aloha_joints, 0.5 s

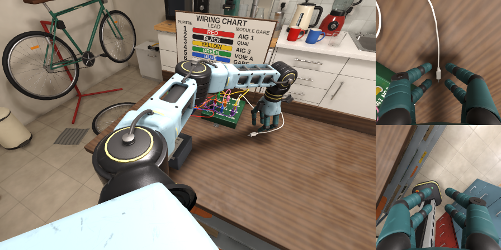R joints 117 72 -101 119 -76 99 -29, 396 -285 195, 0 0 -100, -23 -97 0, 25, tips 19 -20 131, 19 20 131, -19 20 131, -19 -20 131. L joints 87 54 -93 63 -89 84 -90, 562 416 54, 1 0 -100, -17 -99 0, 24, tips 19 20 131, 19 -20 131, -19 -20 131, -19 21 131. Torso joints 679. Base. Head 66 44. Camera 87 76 534, 29 66 -69, 92 -40 0
[1.516, 0.936, -1.623, 1.107, -1.557, 1.460, -1.571, 0.22, 0.019, 0.020, 0.131, 0.019, -0.020, 0.131, -0.019, -0.020, 0.131, -0.019, 0.021, 0.131, 2.041, 1.259, -1.762, 2.085, -1.320, 1.722, -0.509, 0.22, 0.019, -0.020, 0.131, 0.019, 0.020, 0.131, -0.019, 0.020, 0.131, -0.019, -0.020, 0.131, 0.679, 0.000, 0.000, 0.000, 1.156, 0.760]

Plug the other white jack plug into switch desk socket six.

[1.458, 0.913, -1.630, 1.069, -1.560, 1.398, -1.565, 0.22, 0.019, 0.020, 0.131, 0.019, -0.020, 0.131, -0.019, -0.020, 0.131, -0.019, 0.021, 0.131, 2.041, 1.259, -1.762, 2.086, -1.320, 1.722, -0.509, 0.22, 0.019, -0.021, 0.131, 0.019, 0.021, 0.130, -0.019, 0.021, 0.131, -0.019, -0.021, 0.131, 0.679, 0.000, 0.000, 0.000, 1.154, 0.760]
